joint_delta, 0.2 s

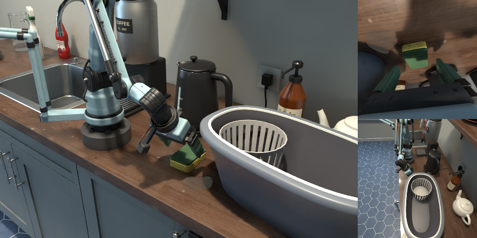R joints -29 16 145 32 101 -107, 185 228 67, -41 37 -83, -67 -75 0, 94. Camera 1012 140 572, -89 8 -45, 10 100 -1

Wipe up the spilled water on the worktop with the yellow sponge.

R479560578499487516492
